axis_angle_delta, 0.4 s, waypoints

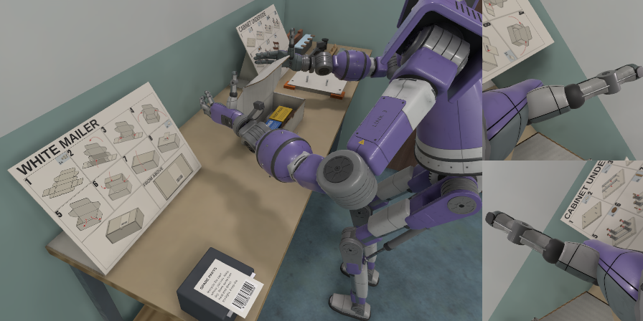R 552 -156 992, 48 88 5, 88 -48 0, 77, tips 123 19 42, 21 105 124, 4 116 124, -13 115 119. L 569 159 993, 40 -92 5, -92 -40 0, 83, tips 121 -13 52, 21 -104 125, 4 -117 124, -13 -115 119. Base. Camera 139 931 1455, 34 -70 -63, -90 -43 -1

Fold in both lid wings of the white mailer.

right position: -0.2 1.7 0.0; gripper: 7.7; thumb: 0.0 0.0 0.0; index: 0.0 -0.1 0.0; middle: 0.0 -0.1 0.0; ring: 0.0 -0.1 0.0
left position: -0.4 -1.7 0.0; gripper: 8.0; thumb: 0.1 -0.3 -0.5; index: 0.0 -0.1 0.0; middle: 0.0 0.0 0.0; ring: 0.0 0.1 0.0
